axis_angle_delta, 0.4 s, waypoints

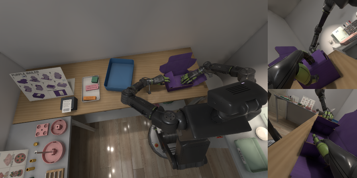R 434 -172 7, -28 15 -95, 2 99 15, 0, tips 55 104 74, 22 116 120, 4 122 122, -14 118 118, -37 118 91. L 435 70 84, 4 -74 -67, -3 67 -74, 41, tips 15 -18 124, 24 -75 125, 6 -74 124, -10 -41 66, -21 -39 59. Base. Camera -61 403 1130, 41 -3 -91, -14 -99 -3

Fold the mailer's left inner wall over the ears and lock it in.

right position: -0.3 -0.1 -0.7; rotation: -0.08 0.99 0.14 2.7; thumb: 0.0 0.0 0.0; index: 0.0 0.2 0.0; middle: 0.0 0.1 0.0; ring: 0.0 0.0 0.0; little: 0.0 0.2 -0.2
left position: 0.2 -1.9 -0.4; rotation: 1.00 0.05 0.03 16.1; gripper: 4.2; thumb: 0.0 0.0 0.0; index: 0.0 -0.1 0.0; middle: 0.0 -0.1 0.0; ring: 0.0 0.0 0.0; little: 0.1 0.0 -0.1
base: 0.0 0.0 0.0
